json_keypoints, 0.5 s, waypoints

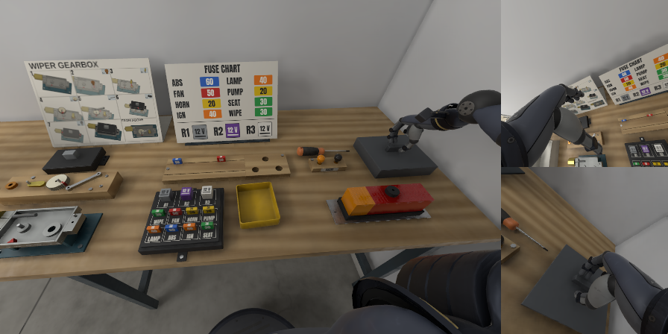R 424 -658 85, 0 0 -100, 97 -26 0, 32, tips 15 23 124, 24 70 125, 6 70 125, -10 40 66, -22 40 59. L 587 59 524, 0 0 -100, -100 0 0, 96, tips 15 12 123, 21 -106 124, 4 -106 125, -13 -107 122, -28 -104 102. Base. Head -20 47. Camera 125 -27 508, 64 -23 -73, -34 -94 0
{"right": {"points": [424.0, -657.8, 205.0, 398.3, -651.3, 85.0, 448.9, -664.7, 84.9], "thumb": [14.6, 22.9, 124.4], "index": [23.6, 70.2, 125.3], "middle": [5.9, 70.4, 125.1], "ring": [-9.7, 40.3, 66.0], "little": [-21.7, 39.6, 59.1]}, "left": {"points": [586.7, 59.5, 643.6, 528.7, 59.5, 523.6, 644.7, 59.5, 523.5], "thumb": [15.1, 12.0, 123.1], "index": [21.1, -105.6, 124.2], "middle": [4.0, -106.2, 125.3], "ring": [-12.5, -106.9, 121.5], "little": [-28.1, -104.4, 102.2]}, "base": [0.0, 0.0, 0.000], "head": [-0.350, 0.821]}

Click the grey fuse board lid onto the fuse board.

{"right": {"points": [430.5, -684.2, 202.8, 404.8, -677.5, 82.8, 455.3, -691.3, 82.7], "thumb": [14.7, 22.9, 124.4], "index": [23.6, 70.2, 125.2], "middle": [6.0, 70.5, 125.2], "ring": [-9.7, 40.0, 65.4], "little": [-21.6, 39.6, 59.1]}, "left": {"points": [587.0, 59.2, 643.4, 529.0, 59.1, 523.4, 645.0, 59.1, 523.4]}, "base": [0.1, 0.0, 0.000]}
